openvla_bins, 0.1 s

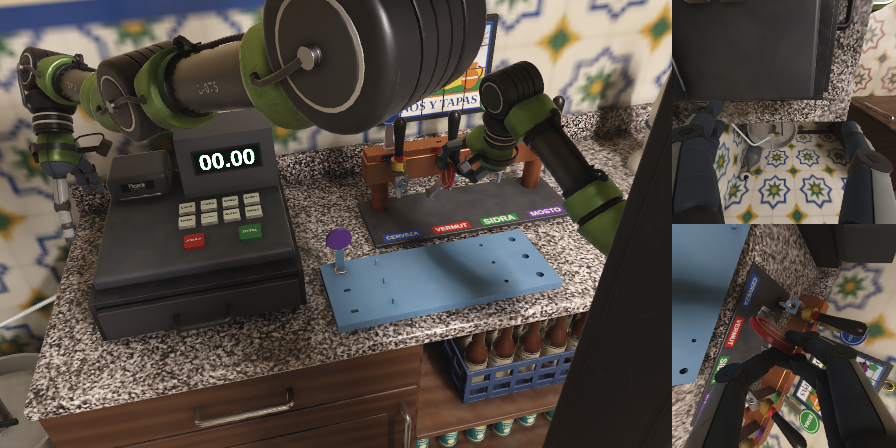R 228 -114 1052, -40 19 90, -60 -79 -11, 0, tips 0 -1 142, 12 9 146, -12 -5 140. L -456 -28 961, 4 80 60, 9 60 -80, 126, tips 0 75 145, 12 -74 147, -12 -74 147. Base. Camera 1687, -4 -80 -60

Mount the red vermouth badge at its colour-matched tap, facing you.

140 114 132 129 116 106 0 128 128 128 128 128 128 128 128 128 128 128 128 128 128 128 255 128 128 128 128 128 128 128 128 128 128 128 128
